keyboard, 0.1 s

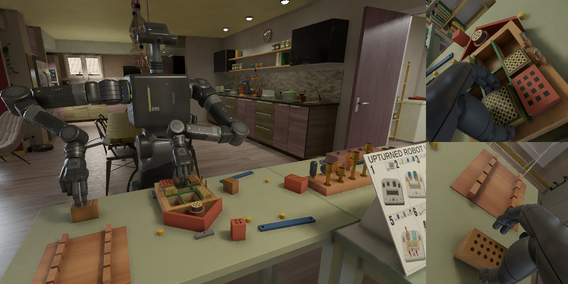R -450 383 711, 0 100 0, 36 0 -93, 66, tips 15 7 124, 24 87 126, 6 88 126, -10 40 66, -21 39 59. L -137 398 873, 1 100 0, -40 0 92, 56, tips 15 -7 125, 23 -78 125, 7 -78 125, -10 -42 56, -22 -42 51. Base. Camera 462, 0 26 97, 100 1 0

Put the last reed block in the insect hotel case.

R> f3 x9 thumb 0 3 0 index 0 -3 0 middle 0 -2 0 L> x14 thumb 0 7 1 index 0 -3 0 middle 1 -3 1
